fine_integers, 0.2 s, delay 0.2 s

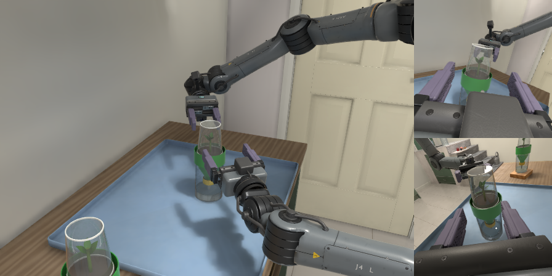R 540 -325 187, -17 96 -22, 98 17 0, 60. L 487 -138 187, 34 -93 17, -94 -34 1, 94. Base. Camera 525 670 590, 1 -91 -41, -100 -2 2
53976,-32523,18698,-12251,-14639,-9810,6024,48674,-13810,18722,13204,-9075,15482,9400,0,0,0

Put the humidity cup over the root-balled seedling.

done
